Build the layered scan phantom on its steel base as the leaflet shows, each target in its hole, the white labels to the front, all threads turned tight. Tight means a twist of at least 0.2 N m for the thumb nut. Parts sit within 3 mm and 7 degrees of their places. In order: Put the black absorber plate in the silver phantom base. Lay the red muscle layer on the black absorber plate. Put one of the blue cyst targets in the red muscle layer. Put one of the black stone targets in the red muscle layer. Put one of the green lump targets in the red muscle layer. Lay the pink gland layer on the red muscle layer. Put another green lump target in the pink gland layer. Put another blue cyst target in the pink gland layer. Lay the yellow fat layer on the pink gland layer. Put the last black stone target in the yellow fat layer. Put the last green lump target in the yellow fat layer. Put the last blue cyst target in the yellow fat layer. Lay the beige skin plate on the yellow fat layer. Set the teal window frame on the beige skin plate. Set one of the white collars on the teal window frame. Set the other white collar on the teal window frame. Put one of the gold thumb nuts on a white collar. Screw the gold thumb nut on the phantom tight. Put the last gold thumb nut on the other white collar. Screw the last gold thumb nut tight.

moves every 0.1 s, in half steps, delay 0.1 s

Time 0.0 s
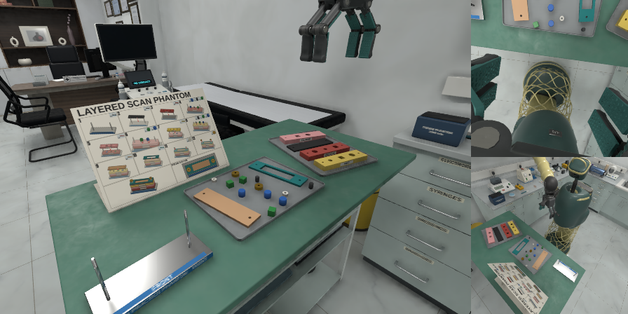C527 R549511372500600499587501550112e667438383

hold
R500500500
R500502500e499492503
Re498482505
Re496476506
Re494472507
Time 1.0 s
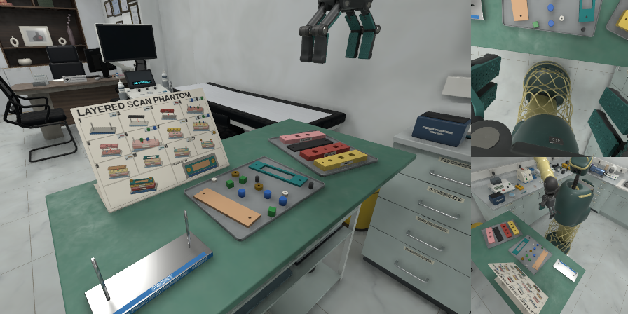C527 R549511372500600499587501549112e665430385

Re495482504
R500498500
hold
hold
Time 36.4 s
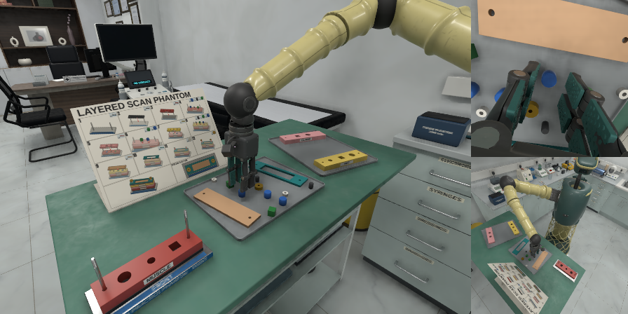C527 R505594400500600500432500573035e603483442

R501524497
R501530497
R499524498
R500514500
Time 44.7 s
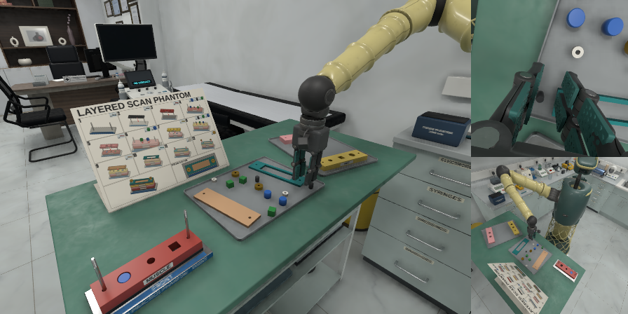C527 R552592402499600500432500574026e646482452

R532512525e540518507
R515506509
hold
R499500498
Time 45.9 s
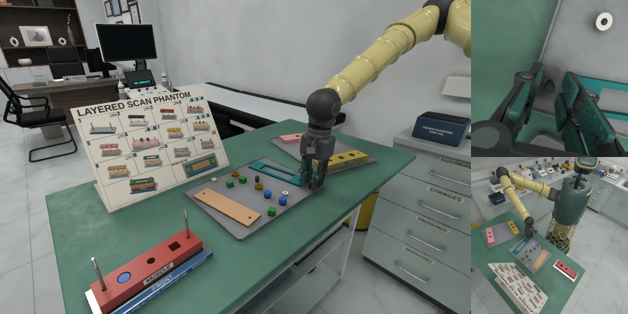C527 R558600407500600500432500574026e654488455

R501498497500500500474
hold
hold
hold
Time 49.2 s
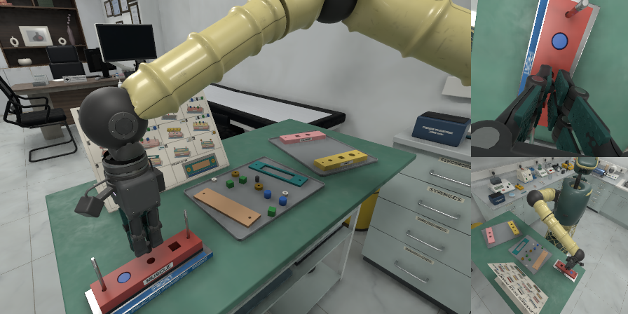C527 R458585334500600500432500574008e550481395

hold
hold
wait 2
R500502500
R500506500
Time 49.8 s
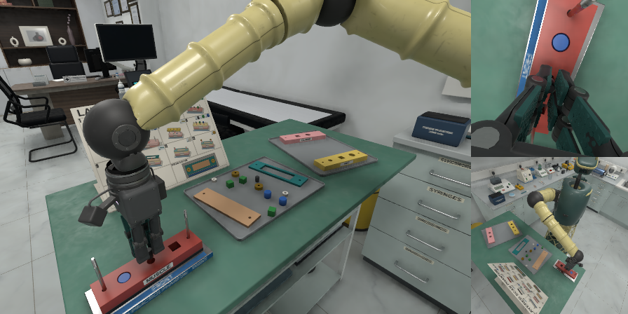C527 R458587334500600500432500574008e550482395

R500508500
R500508500
R500508500
R502508499
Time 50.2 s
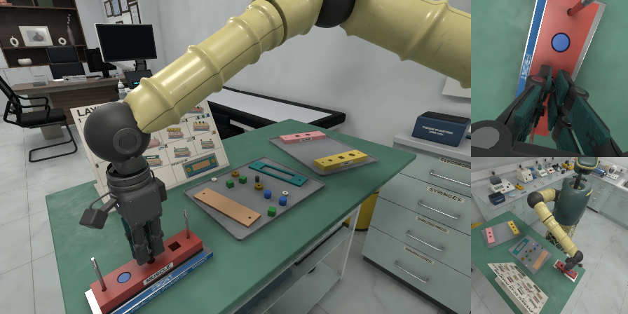C527 R458589334500600500432500574008e549483394

R502508499
R499510498
R499510498e498512505
R500510500
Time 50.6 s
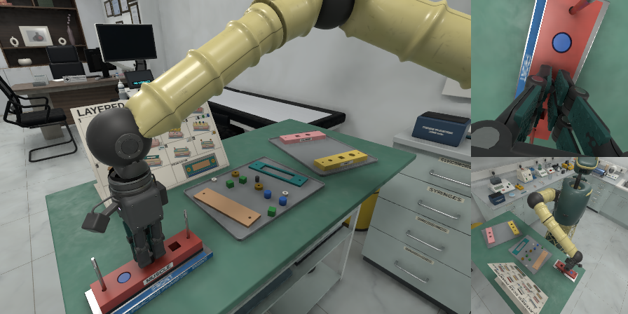C527 R458591334500600500432500574008e549484394

R500508500
hold
hold
hold
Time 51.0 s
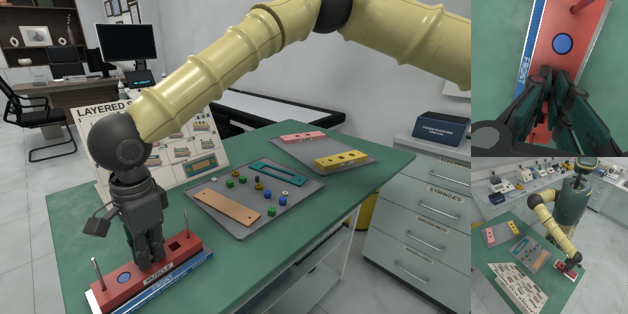C527 R458593334500600500432500574008e548486395

R500500500500500500513
hold
hold
hold
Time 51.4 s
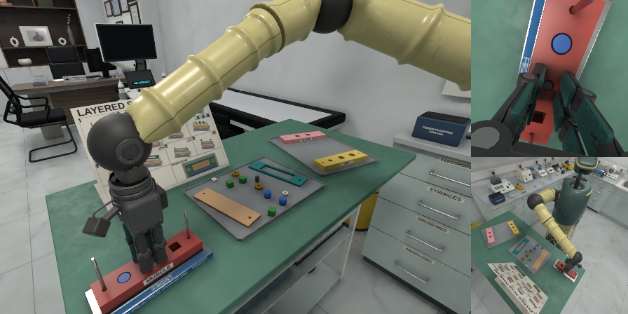C527 R458593334500600500432500574021e548486395

R502496499
R502476499
R500452500
R500420500e520464502
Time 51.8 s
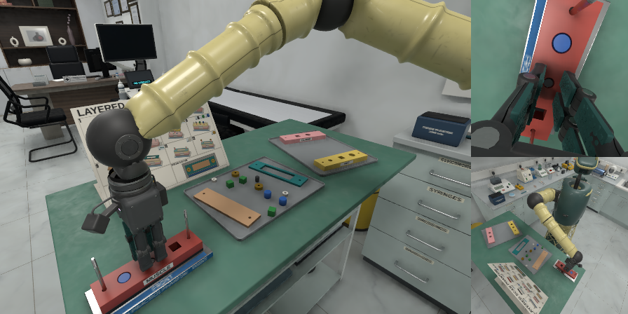C527 R458589334500600500432500574021e549484395

R503402507500500500503e528460510
R520416542500502500500
R537448578499506498504
R548478603499508498500e565482570
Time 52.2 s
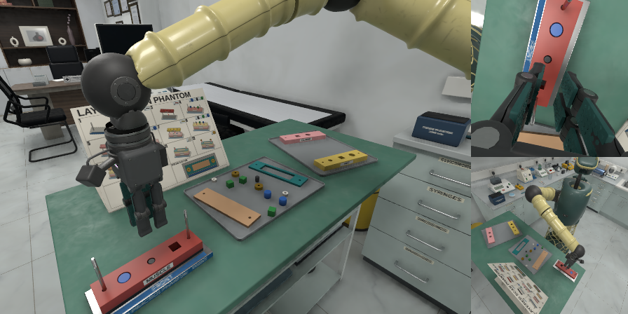C527 R461572340500600501433499574026e556476398

R552496613500508500503e570492579
R553506614500508500500e571498576
R554512612499508498500e569500571
R553526610499508498500e565508566
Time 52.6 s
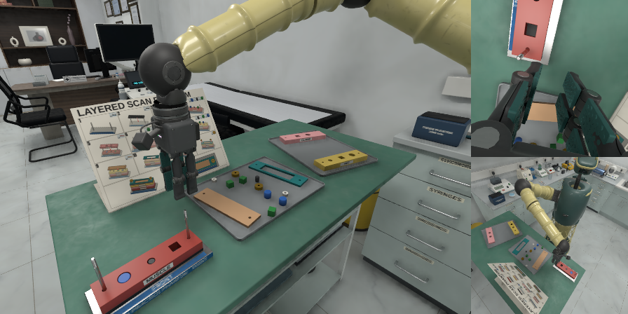C527 R472571364499600500438500578030e571473413

R550538607502508499500e559518562
R548548603502508499500e555524557
R547552602502508499500e553524554
R546552598500508500500e552526550
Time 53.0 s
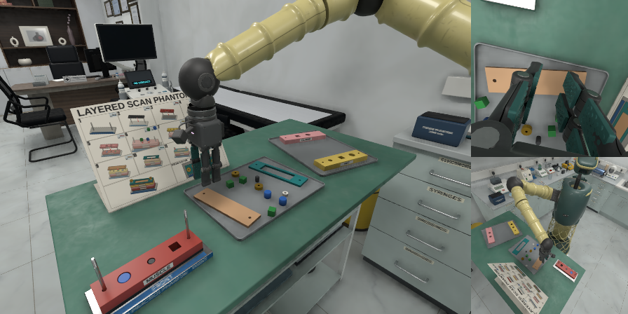C527 R483580387500600500443500582030e584476427

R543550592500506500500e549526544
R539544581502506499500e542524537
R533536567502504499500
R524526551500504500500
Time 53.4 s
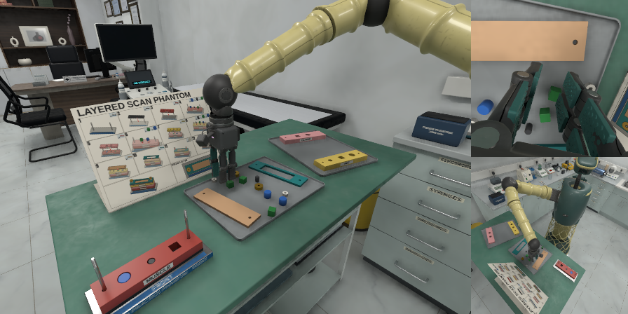C527 R492590406500600500447500585030e595482437

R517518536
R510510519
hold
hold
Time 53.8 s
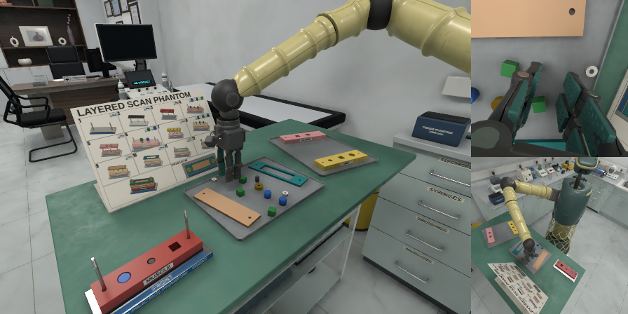C527 R496594412500600500448500585030e600484441

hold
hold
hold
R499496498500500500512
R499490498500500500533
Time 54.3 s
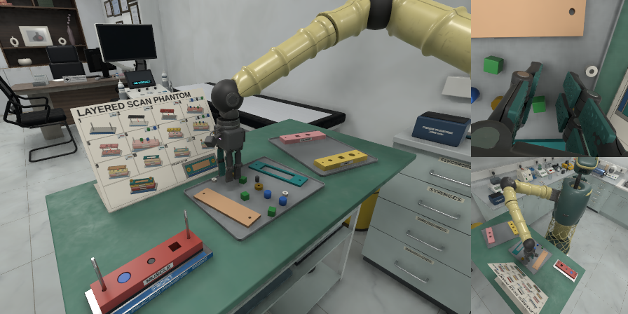C527 R496594412500600500448500585030e600484441

R500484500
R500482500502500499536
R499480498e504496500
R499482498500500500520e505500502
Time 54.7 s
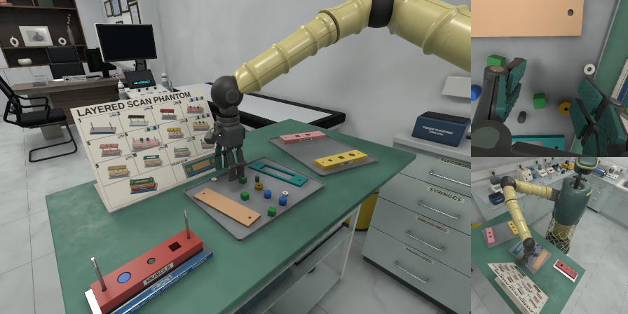C527 R496591412500600500448500585075e600482440

R500486500
R500490500
R499494498
hold
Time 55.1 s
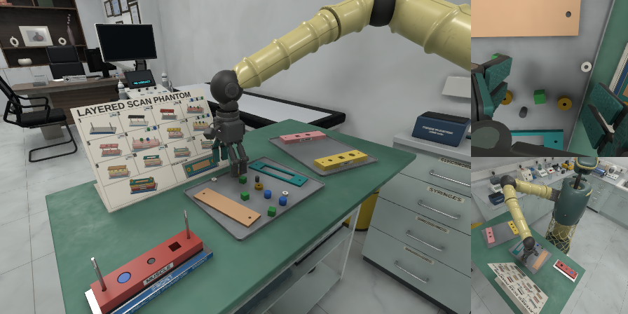C527 R496588412500600500448500585095e601482441

hold
hold
R508504488500500500489
R516508476500500500468
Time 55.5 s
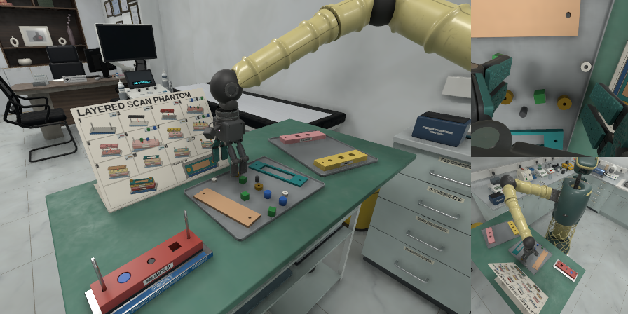C527 R496588412500600500448500585094e601482441

R526514463
R532516452500498500468
R535518448e504496500
R533516449499498498480e503498501
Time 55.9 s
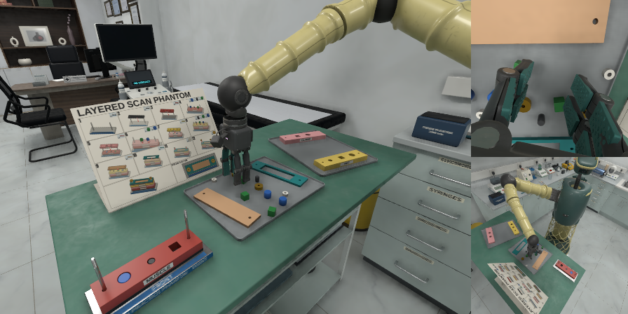C527 R501591403500600501447499585042e602480440

R527516460e499498498
R518510471e499496498
R510504483
R504500494
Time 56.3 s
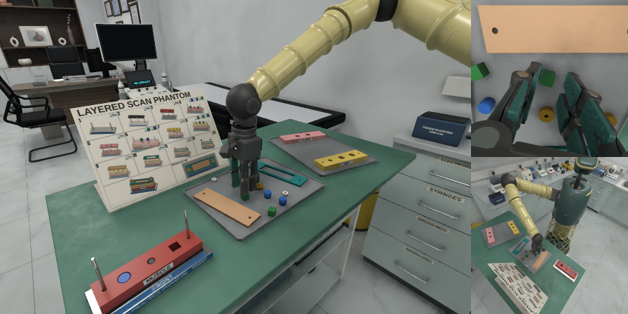C527 R507594396500600500447500584031e602479440

hold
hold
R500514500
R500526500
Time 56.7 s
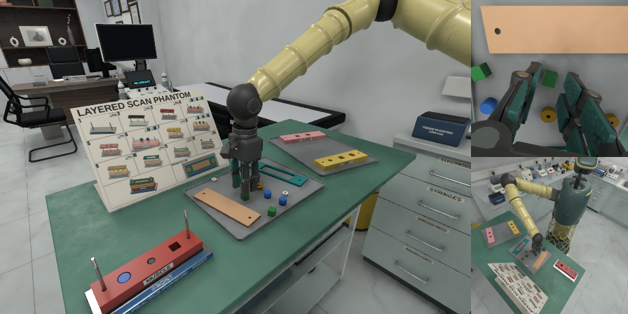C527 R507594396500600500447500585031e602479440

R498530501
R498524501
R502514499
R502504499
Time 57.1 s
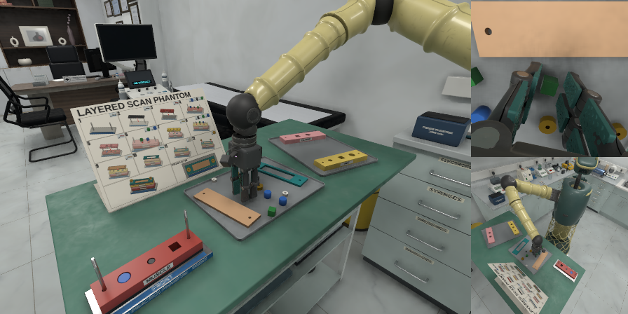C527 R507600396501600500447500585031e599481439

hold
R500498500501498502469
hold
R499500498500500500500
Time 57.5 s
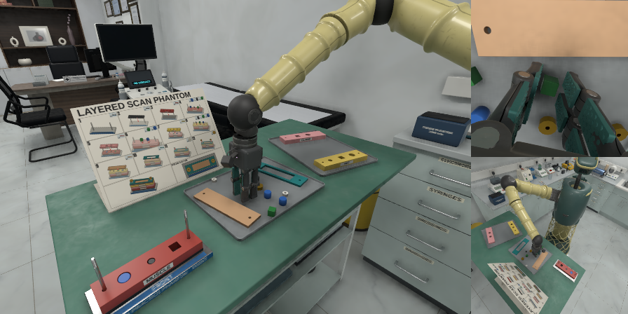C527 R507600396500600500446500584021e600481440

R499500498
hold
hold
R499480498e510498502
R496458495
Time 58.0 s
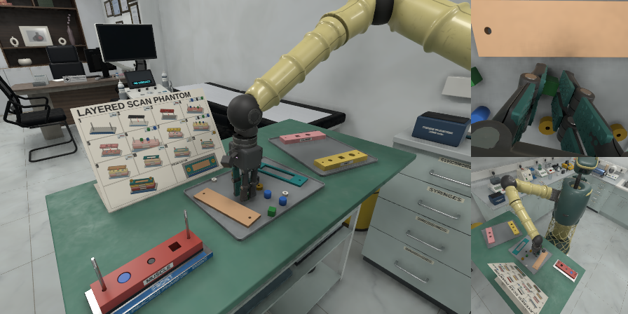C527 R507600396500600500446500584018e599481440

R484440477500498500500
R466430451500496500500e478468473
R451434431500494500500e458472463
R444440424500492500500e446476455
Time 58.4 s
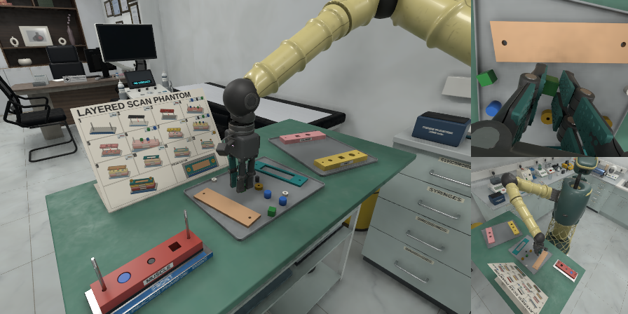C527 R503588391500600500445500583018e599476437

R443444422500492500500e445478452
R442444420500492500500e444478450
R442446418500492500500e443482448
R439450417500492500500e442486444
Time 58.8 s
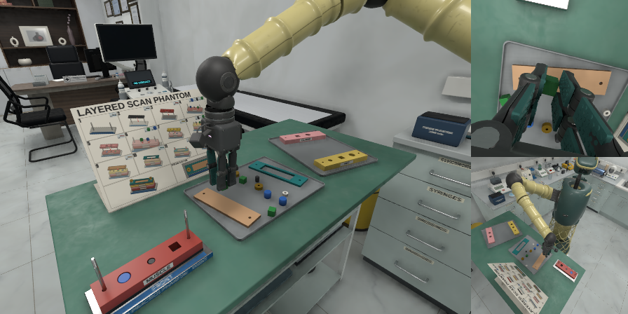C527 R491576374500600500440500580018e587471426

R438466415500492500500e436492442
R437478412498492501500e433500439
R436492410498492501500e430508436
R440508415501492502500e433516439
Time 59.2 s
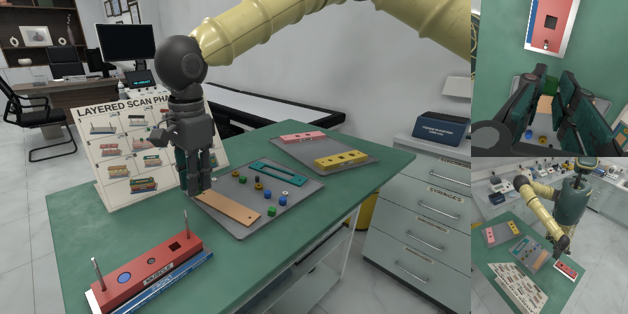C527 R477568356501600500435500576018e573469413

R458532442
R479556472499498503500
R493566494
R501564502e483532505
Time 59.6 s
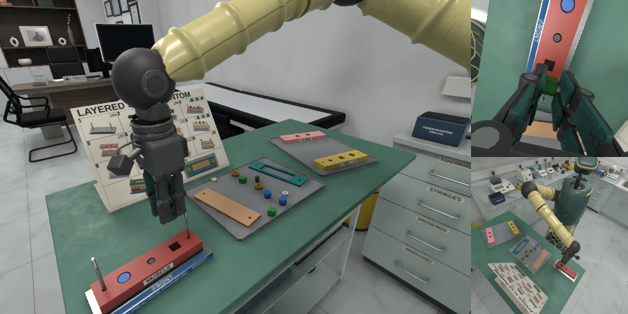C527 R468574343500600501432500574018e561473404

R501556502500500500500
R500548500
R500526500
R502508499
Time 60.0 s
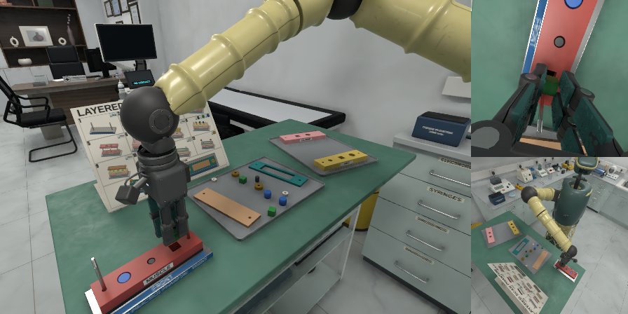C527 R468586343500600500432500574018e558479404

hold
hold
hold
R502504499
R501508497
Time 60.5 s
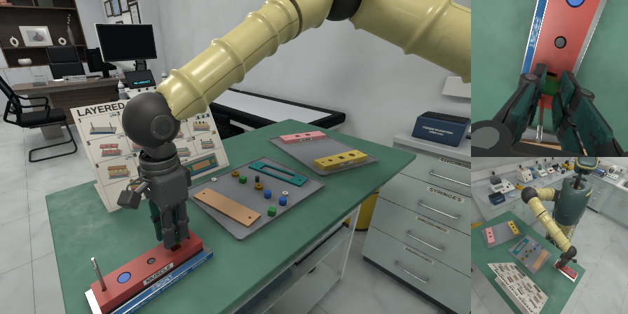C527 R468587343500600500432500574018e558479404

R501510497
R499510498
R500508500
R500508500
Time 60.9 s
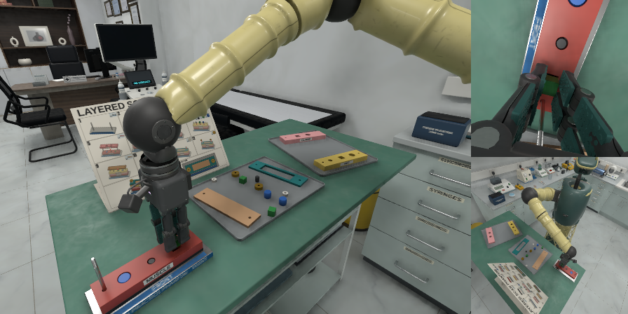C527 R468589343500600500432500574018e557480403

R502508499
R502510499
R500510500
R500510500e498510505
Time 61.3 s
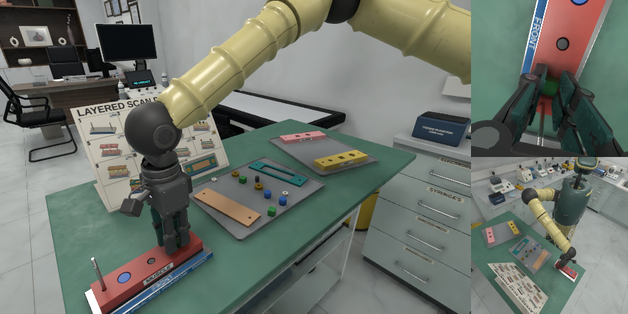C527 R468591343500600500432500574018e557481403

hold
hold
hold
R499500498500500500510
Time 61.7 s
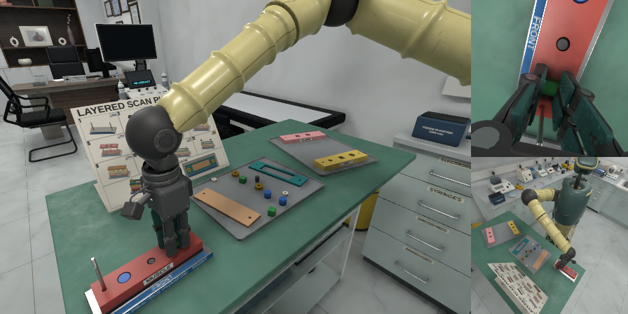C527 R468593343500600500432500574018e556482404

R500500500500500500508
hold
hold
R499496498
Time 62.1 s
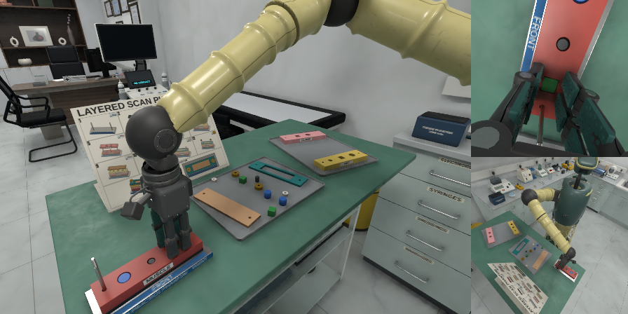C527 R468593343500600500432500574026e556482404

R499474498
R500444500
R503408503e528460505
R509392511500502500527e538454512
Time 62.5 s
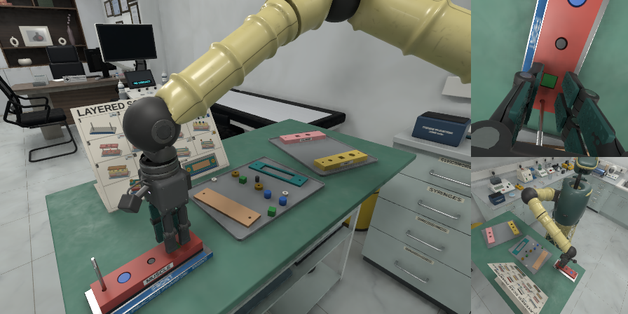C527 R468587343500600500432500574026e558479404

R532420550500504500500e559460538
R560464590500508500540e577474565
R574494612499510498500e587488578
R574504619499510498500e589494577
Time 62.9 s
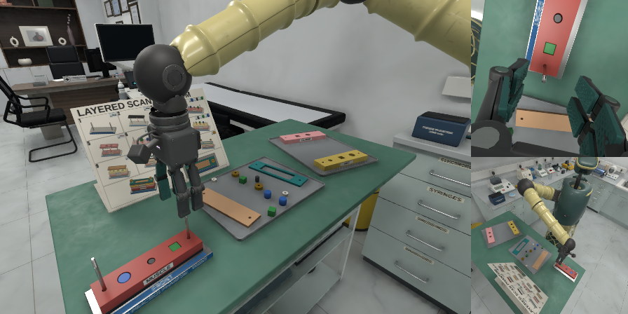C527 R475571353499600500435499576068e570471412

R574514614499508498500e590502575
R574516614502508499500e591504570
R575518616502510499500e593508565
R577520615501510497500e594514562
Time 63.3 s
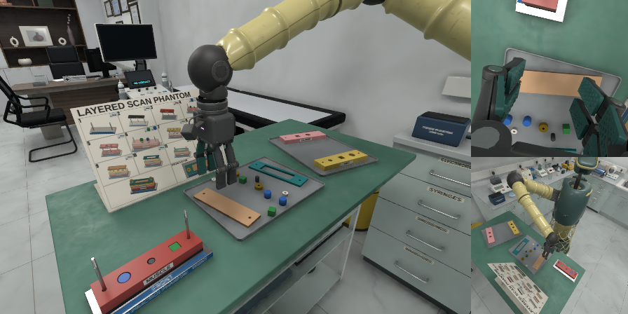C527 R491573377499600500440500580068e590470428

R576520613501510497500e596518557
R574516612502510499500e599518554
R574518614500510500500e599522549
R576518613499508498500e597524544
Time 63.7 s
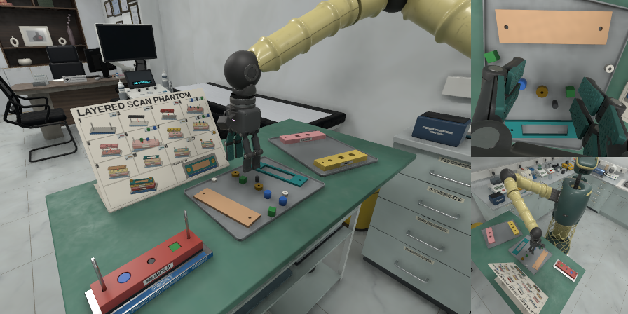C527 R507577402499600500446500584068e612474441

R575518616501508497500e597528539
R574518614502510499500e596530533
R574518612502510499500e595532529
R574516614502510499500e593534526
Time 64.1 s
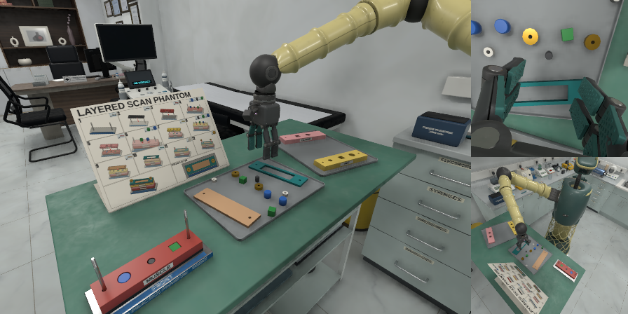C527 R524581426499600499452500588068e633480450

R574516614502510499500e589534521
R574518614502510499500e585538516
R576518613501510497500e582538513
R576518613501508497500e576540511
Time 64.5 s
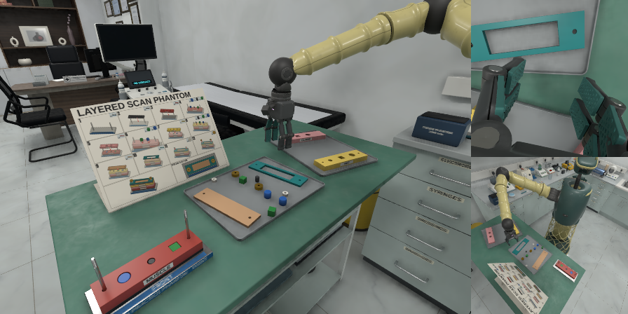C527 R540585451499600499458500591068e654488455

R574518614502508499500e573542508
R574518614502510499500e567538504
R574516614504510498500e557534502
R574514612504510498500e550532500
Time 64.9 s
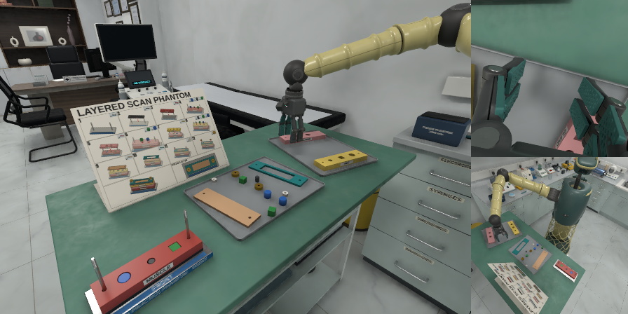C527 R557589475499600499464501593068e670497457

R570514603502508499500e546534500
R561512594502508499500e535530500
R551512578502508499500
R538508560
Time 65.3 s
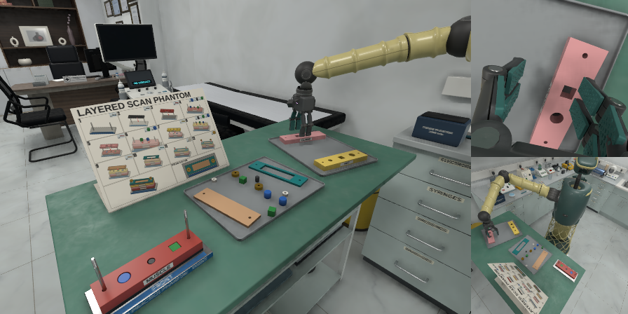C527 R571592497499600499470501595068e680505457

R520502533
R504498509
hold
hold
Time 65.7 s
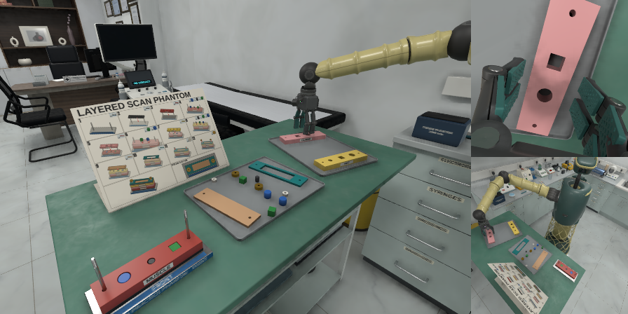C527 R577594506499600499472500596068e682506457

hold
hold
R498496496
R498496496
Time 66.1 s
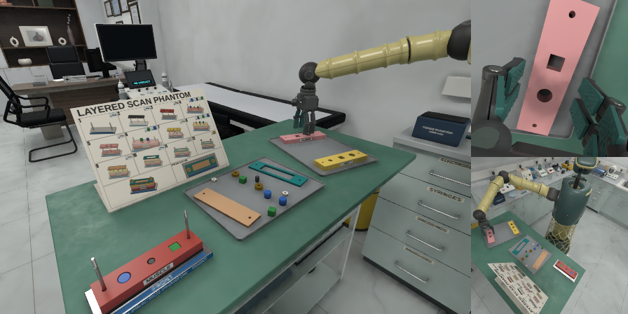C527 R577594506500600500472500596068e682506456

hold
R502500499500502500500
hold
hold
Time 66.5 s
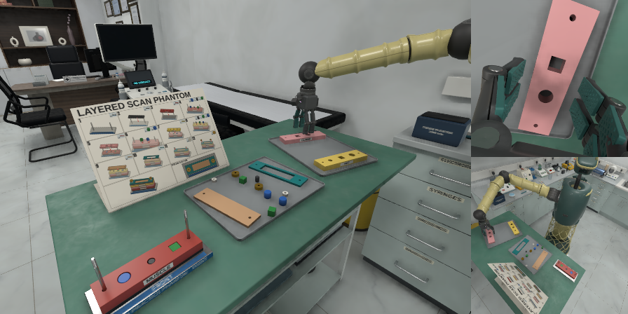C527 R576593505500600500472500596068e682506456

R500508500
R501518502
R501526502
R500528500
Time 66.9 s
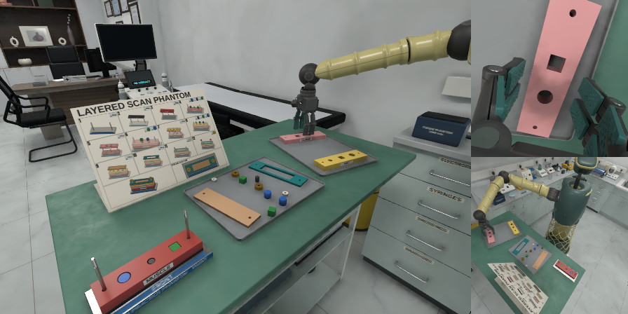C527 R577596506500600500473500596068e682506457

R500524500
R500520500
hold
hold
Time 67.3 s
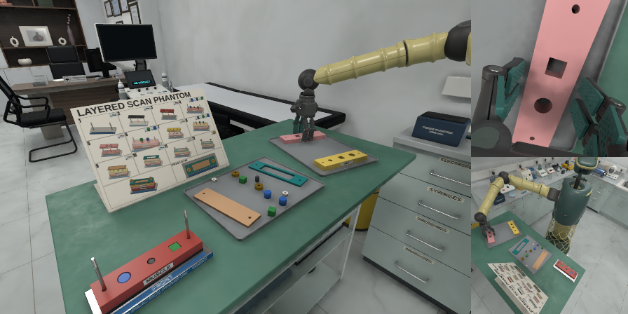C527 R577601506500600500473500596068e680507457

hold
R500498496500500500475
hold
hold
